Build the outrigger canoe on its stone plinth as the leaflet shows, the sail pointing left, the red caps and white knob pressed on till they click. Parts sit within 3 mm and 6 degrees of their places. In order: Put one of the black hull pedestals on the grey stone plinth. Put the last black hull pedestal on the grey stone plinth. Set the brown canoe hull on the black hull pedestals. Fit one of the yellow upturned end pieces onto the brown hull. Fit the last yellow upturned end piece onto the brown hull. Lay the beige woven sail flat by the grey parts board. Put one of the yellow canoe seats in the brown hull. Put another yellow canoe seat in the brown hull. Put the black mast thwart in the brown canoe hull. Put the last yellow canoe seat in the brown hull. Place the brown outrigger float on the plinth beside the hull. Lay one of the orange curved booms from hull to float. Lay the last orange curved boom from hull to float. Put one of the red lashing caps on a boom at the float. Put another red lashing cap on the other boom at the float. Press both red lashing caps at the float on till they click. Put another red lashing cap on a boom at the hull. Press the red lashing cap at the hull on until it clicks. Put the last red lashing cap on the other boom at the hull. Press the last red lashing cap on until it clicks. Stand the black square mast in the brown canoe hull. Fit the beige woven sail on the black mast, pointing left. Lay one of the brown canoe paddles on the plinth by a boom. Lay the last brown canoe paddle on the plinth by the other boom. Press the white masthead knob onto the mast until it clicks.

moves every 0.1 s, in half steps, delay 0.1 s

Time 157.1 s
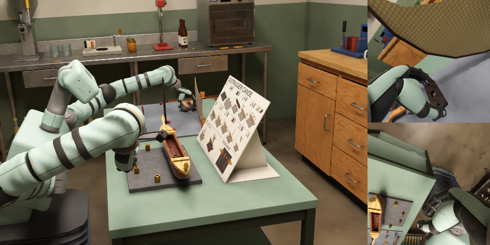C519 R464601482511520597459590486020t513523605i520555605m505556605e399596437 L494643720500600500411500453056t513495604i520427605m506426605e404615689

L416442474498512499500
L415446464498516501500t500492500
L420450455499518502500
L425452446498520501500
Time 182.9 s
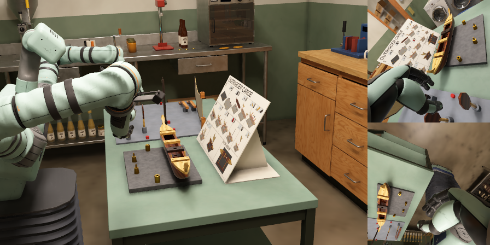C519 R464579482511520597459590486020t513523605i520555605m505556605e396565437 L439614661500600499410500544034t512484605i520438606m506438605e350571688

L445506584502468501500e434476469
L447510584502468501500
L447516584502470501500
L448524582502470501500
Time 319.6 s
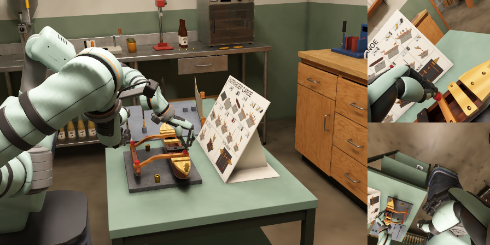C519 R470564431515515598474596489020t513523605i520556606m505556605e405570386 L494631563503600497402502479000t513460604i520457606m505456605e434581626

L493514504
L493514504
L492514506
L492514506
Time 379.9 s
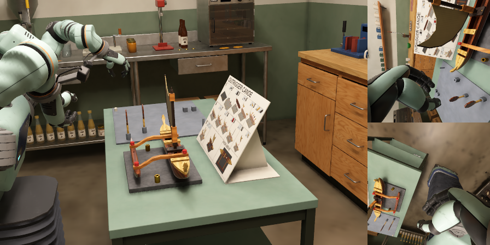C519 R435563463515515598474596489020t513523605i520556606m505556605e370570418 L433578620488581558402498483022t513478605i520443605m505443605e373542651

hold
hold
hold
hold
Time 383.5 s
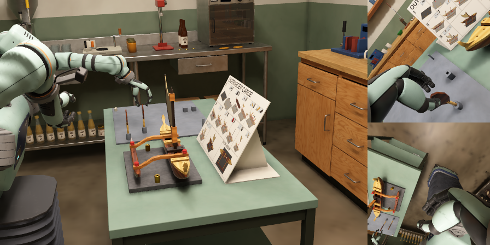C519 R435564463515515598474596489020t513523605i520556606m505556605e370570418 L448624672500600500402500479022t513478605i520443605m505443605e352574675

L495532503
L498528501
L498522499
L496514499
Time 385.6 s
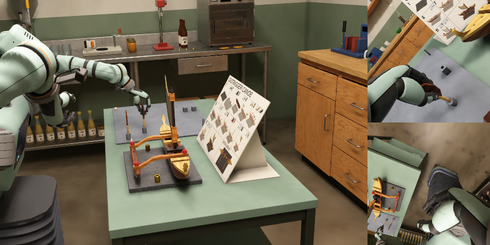C519 R435564463515515598473596489020t513523605i520556606m505556605e370570418 L448633673500600500402500478001t513466604i520452605m506454605e352575675

L498484501
L498480501
L498474499
L498470499
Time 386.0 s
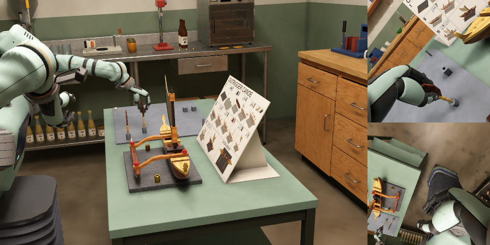C519 R435564463515515598474596489020t513523605i520556606m505556605e370570418 L448629673500600500402500478001t513467604i520452605m505454605e352575675

L498470499
L498474499
L498484499
L498492499
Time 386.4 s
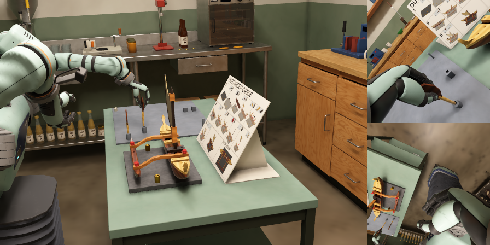C519 R435564463515515598474596489020t513523605i520556606m505556605e370570418 L448624673500600500402500478001t513467604i520452605m505454605e351574675

hold
hold
L501488482501502498500
L504480457501504498500
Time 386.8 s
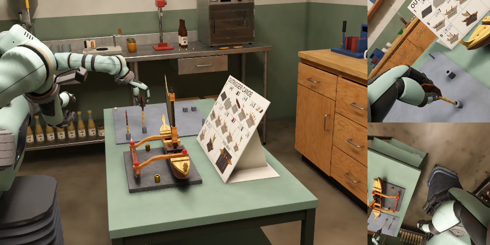C519 R435564463515515598474596489020t513523605i520556606m505556605e370570418 L448623671500600500402500478001t513467604i520452605m505454605e351574675

L509482429500506500500e523486494
L511488407500506500500
L514488398501506498500
L514490396501508498500
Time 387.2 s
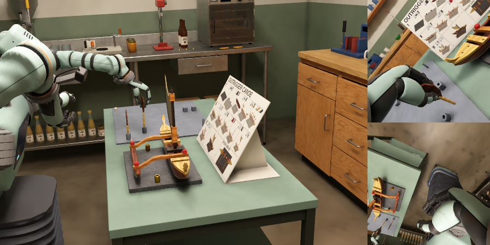C519 R435564463515515598473596489020t513523605i520556606m505556605e370570418 L451620653501600501401501483001t513467604i520452605m505454605e357571673

L514492396499508498500
L514492398499508498500e556480479
L512494397501508498500
L511496399501506498500
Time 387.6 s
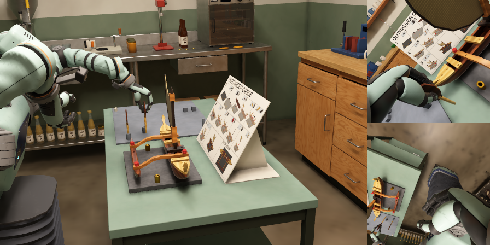C519 R435564463515515598474596489020t513523605i520556606m505556605e370570418 L455619630502600502401502489001t513467604i520452605m505454605e370567669

L510498411498506499500
L509500429498506499500
L503512461
L500522487
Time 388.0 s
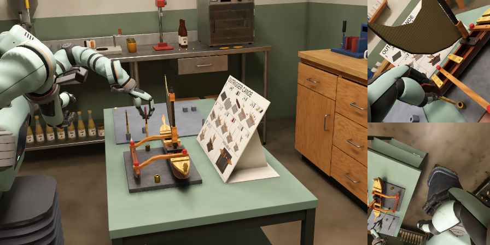C519 R435564462515515598473596489020t513523605i520556606m505556605e370570418 L458621615502600501400503492001t513467604i520452605m505454605e380565664

L498516499
hold
hold
hold
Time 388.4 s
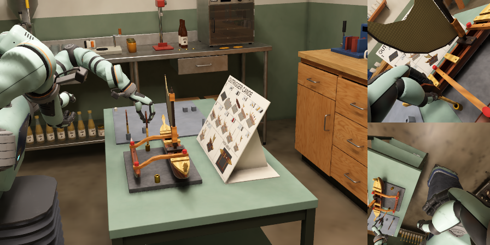C519 R435564462515515598474596489020t513523605i520556606m505556605e370570418 L458623614503600501400503492001t513467604i520452605m505454605e381566664

hold
hold
L497498503
hold
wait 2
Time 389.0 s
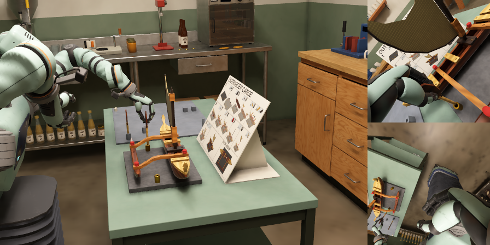C519 R435564462515515598474596489020t513523605i520556606m505556605e370570418 L457623615503600501400503492001t513467604i520452605m505454605e380566665

L496500501502502499500
L494502500503502497500
L494504500
L496506501
L498506501
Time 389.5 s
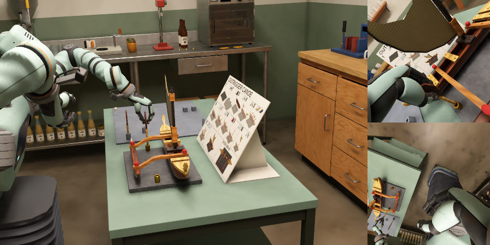C519 R435564462515515598474596489020t513523605i520556606m505556605e370570418 L457624614504600502400504493001t513467604i520452605m505454605e380567665

L498508501
L498510501
L498512501
L498512501
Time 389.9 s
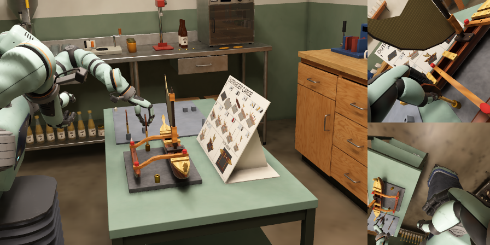C519 R435564462515515598473596489020t513523605i520556606m505556605e370570418 L457627615504600502400504493001t513467604i520452605m505454605e381568665

L498510499
L498508499
L498508501
hold
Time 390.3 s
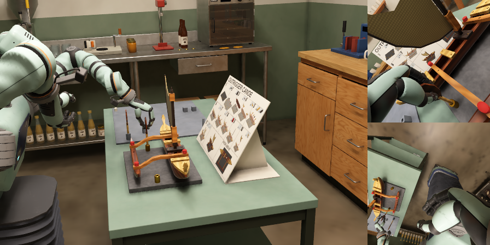C519 R435564462515515598474596489020t513523605i520556606m505556605e370570418 L457629614504600502400504493001t513467604i520452605m505454605e382569665

hold
hold
Lt500495498i500502499m500503498
L498498501t500499500i500501500m500501500
Lt500501500i500499500m500499500
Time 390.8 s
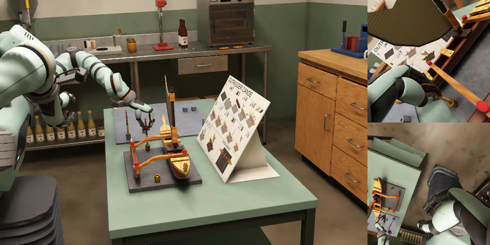C519 R435564462515515598474596489020t513523605i520556606m505556605e370570418 L457630615504600502400504493001t513467604i520452605m505454605e382569665

Lt500501500i500498500m500498500
Lt500502500i500497500m500497500
Lt500503500i500497500m500497500
Lt500505500i500496500m500495500
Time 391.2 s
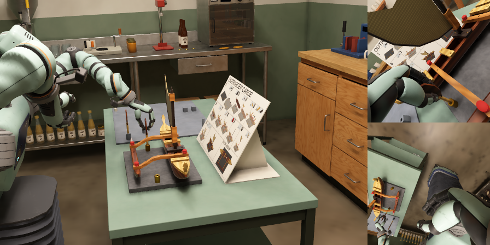C519 R435564462515515598474596489020t513523605i520556606m505556605e370570418 L457630615504600502400504493005t513469605i520450605m505452605e382569665

Li500498500
hold
hold
L498488501
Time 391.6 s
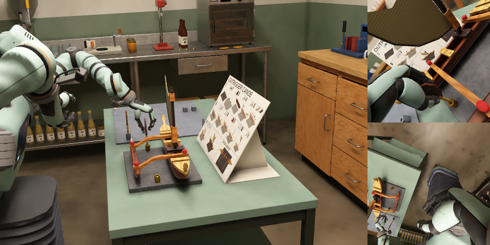C519 R435564462515515598474596489020t513523605i520556606m505556605e370570418 L457630615504600502400504493013t512473605i520447605m505448605e382569665

L498474501
L497456503t500504500i500496500m500496500
L494434505500498500500
L485428521499496502500e470474503
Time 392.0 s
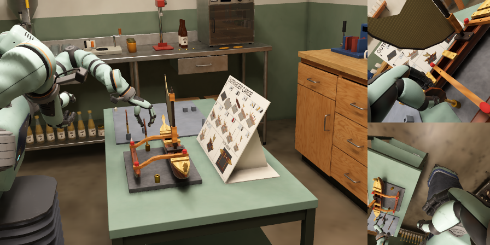C519 R435564462515515598473596489020t513523605i520556606m505556605e370570418 L457624615504600502400504493017t512475605i520445605m505445605e379566665

L469440549499494502500e445484517
L456460570499494502500
L451480581499492502500
L451492588499492504500
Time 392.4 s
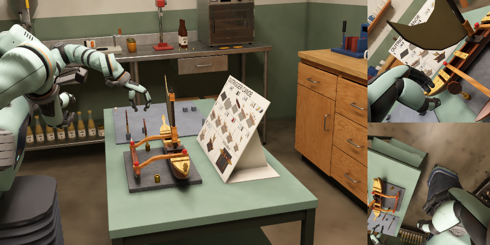C519 R435564462515515598474596489020t513523605i520556606m505556605e370570418 L450613626503600502401503488022t512478604i520443605m505443605e364566670

L451498588499492504500
L449502585499492502500
L448510583499492502500
L456522570499494502500
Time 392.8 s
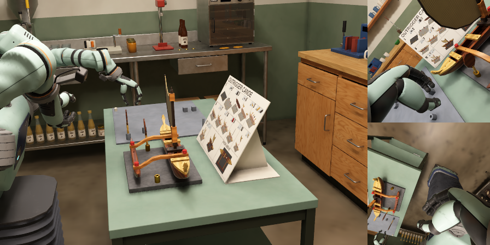C519 R435564463515515598473596489020t513523605i520556606m505556605e370570418 L440613643502600501401502483022t512478604i520443605m505443605e350571674

L471538550499494502500
L485542529
L493536510501498502500
L498522501
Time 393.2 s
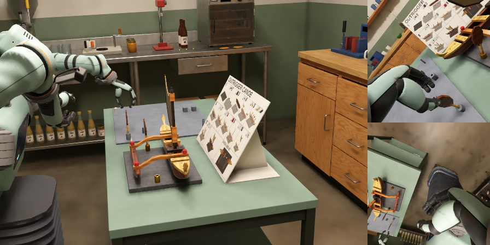C519 R435564463515515598474596489020t513523605i520556606m505556605e370570418 L433621654500600500402500479022t512478604i520443605m505443605e340575674

L499508498
hold
hold
hold
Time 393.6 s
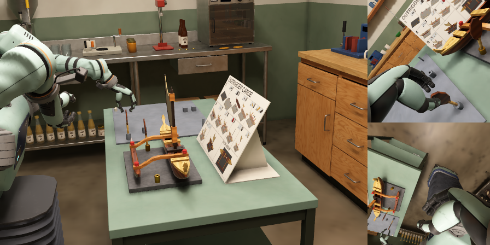C519 R435564463515515598474596489020t513523605i520556606m505556605e370570418 L433624654500600501402500479022t512478604i520443605m505443605e340575674

hold
hold
L498496499
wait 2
L496514501
L493530502
L495532503
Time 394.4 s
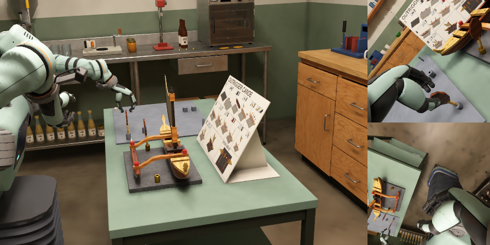C519 R435564463515515598474596489020t513523605i520556606m505556605e370570418 L433626654500600501402500479022t512478604i520443605m505443605e340575674

L498528501
L498520499
L496514499
L496506499
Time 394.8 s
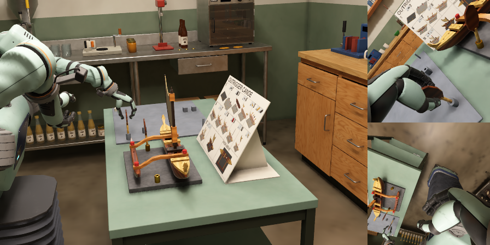C519 R435564463515515598474596489020t513523605i520556606m505556605e370570418 L432632654500600500402500479022t512478604i520443605m505443605e340576675

hold
hold
Lt500496500i500502500m500503500
Lt500494500i500504500m500505500
Lm500505500
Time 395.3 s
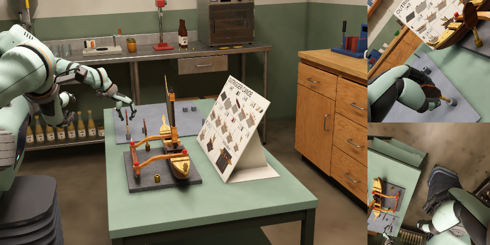C519 R435564463515515598474596489020t513523605i520556606m505556605e370570418 L432633654500600500402500479020t512477605i520444605m505444605e340576675

Lt500495500i500504500m500506500
Lt500495500i500504500m500506500
Li500504500m500506500
Lt500495500i500504500m500506500
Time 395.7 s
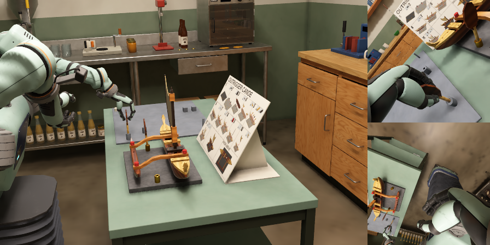C519 R435564463515515598474596489020t513523605i520556606m505556605e370570418 L432633654500600500402500479006t513470605i520449605m505452606e340576675

Lt500495500i500504500m500506499
Lt500500499i500505500m500501499
Lt500496498i500501499m500503498
Lt501491497i499501499m499504498
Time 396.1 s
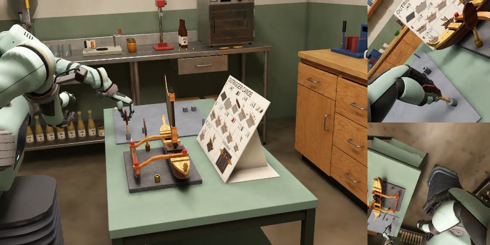C519 R435564463515515598474596489020t513523605i520556606m505556605e370570418 L432633654500600500402500479002t513469605i520452606m506455606e340576675

Lt501486495i499502498m499506497
Lt501487496i499504499
L498492499t501489496
L498488499i499505498m500507497
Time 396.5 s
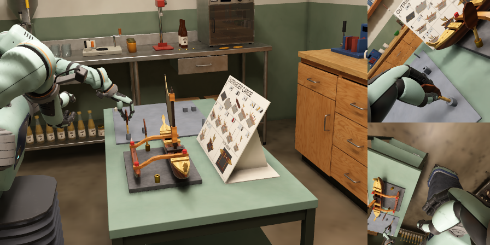C519 R435564463515515598474596489020t513523605i520556606m505556605e370570418 L432633654500600500402500479001t513467604i520452605m505455606e340576675

L498484501
L498480501
L498474499
L498470499
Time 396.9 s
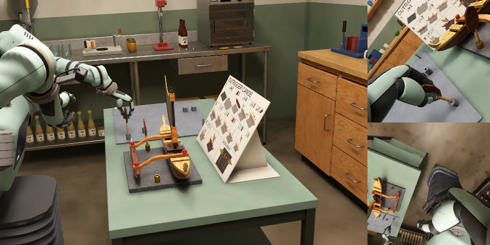C519 R435564463515515598474596489020t513523605i520556606m505556605e370570418 L432630654500600501402500479001t513467604i520452605m506455606e340575675

L498470499
L498474499
L498484499
hold
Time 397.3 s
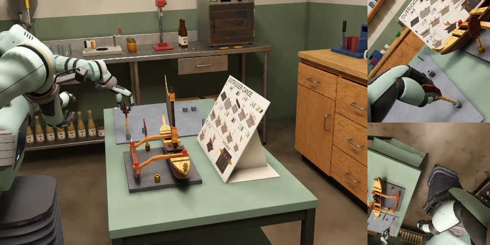C519 R435564463515515598474596489020t513523605i520556606m505556605e370570418 L432624654500600501402500479001t513467604i520452605m506455606e339575674

hold
L501476498
L502452492500502500500
L507434475
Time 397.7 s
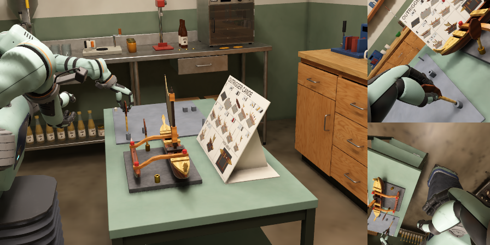C519 R435564463515515598473596489020t513523605i520556606m505556605e370570418 L433620654500600500402500479001t513467604i520452605m506455606e340575674

L514426454500504500500
L519436435500504500500
L526450420502504499500e566466488
L530466413
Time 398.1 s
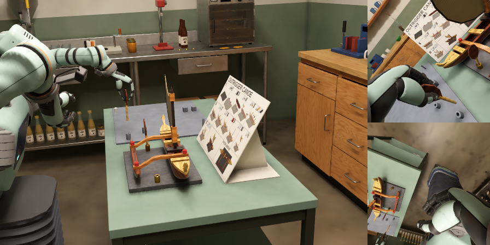C519 R435564463515515598474596489020t513523605i520556606m505556605e370570418 L436608645500600501402500481001t513467604i520452605m506455606e347572674

L529476409500504500500
L530484407
L530488407501504498500
L530492407501504498500t500489496i500503499
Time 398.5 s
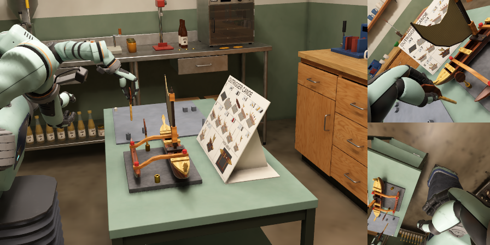C519 R435564463515515598473596489020t513523605i520556606m505556605e370570418 L444602622500600502401500484001t513467604i520452605m506455606e368561667

L529496409499504498500e576466450
L529498409499504498500
L529496409501504498500
L529498409500504500500
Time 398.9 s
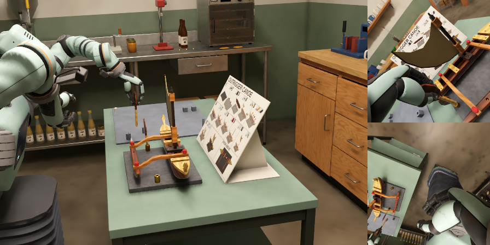C519 R435564462515515598473596489020t513523605i520556606m505556605e370570418 L451602604500600503401501487001t513467604i520452605m506455606e380556659

L529498409500504500500
L531500409499504498500
L531500409499506498500
L529504409
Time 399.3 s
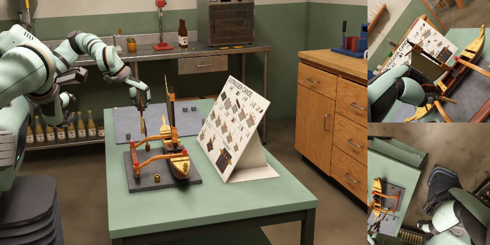C519 R435564462515515598473596489020t513523605i520556606m505556605e370570418 L459602584500600503401500489001t513467604i520452605m506455606e395551643

L529508411501504498500
L531512411
L530520413499504498500
L528536421499506498500
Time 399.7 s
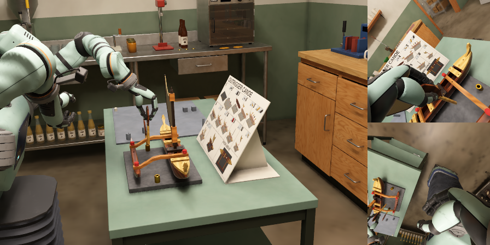C519 R435564462515515598473596489020t513523605i520556606m505556605e370570418 L466605563500600504400500492001t513467604i520452605m506455606e407551625

L524550432
L516558455499504498500
L507560477
L502548494499502498500
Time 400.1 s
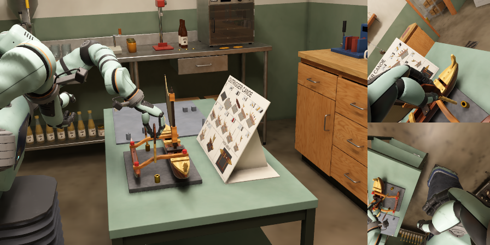C519 R435564462515515598473596489020t513523605i520556606m505556605e370570418 L472615548500600505400501495001t513467604i520452605m506455606e414558611

L499532502
L497514503
hold
hold
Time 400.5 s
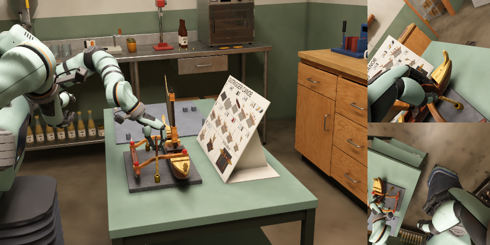C519 R435564462515515598474596489020t513523605i520556606m505556605e370570418 L472623547501600504400502496001t513467604i520452605m506455606e417562610

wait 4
L497496503
hold
hold
hold
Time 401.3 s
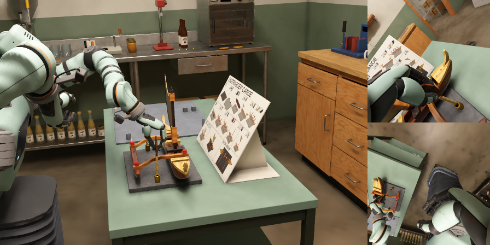C519 R435564462515515598473596489020t513523605i520556606m505556605e370570418 L472623547501600504400502496001t513467604i520452605m506455606e417562611

L493498502503502497500
L489498503504504493500
L489498501
L494500500
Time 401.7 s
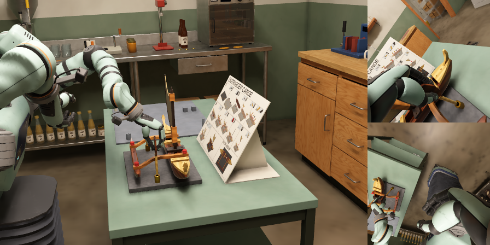C519 R435564462515515598474596489020t513523605i520556606m505556605e370570418 L471624547505600506400505498001t513467604i520452605m506455606e416561611

L498504501
L499506502
L498508501
L497508503e502502494
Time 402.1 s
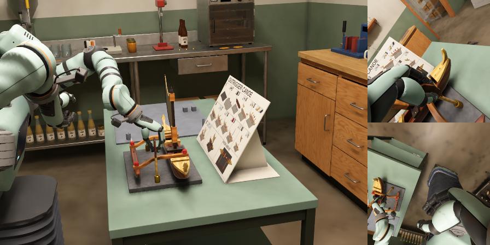C519 R435564462515515598473596489020t513523605i520556606m505556605e370570418 L471626547504600506400505498001t513467604i520452605m506455606e417562611

L497508503
L498510501
L498512501
L498510501
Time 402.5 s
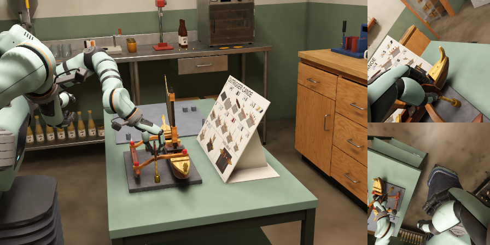C519 R435564462515515598474596489020t513523605i520556606m505556605e370570418 L471628547505600506400505498001t513467604i520452605m506455606e417562610

L498508501m499508496
L498506501
L498504501
hold
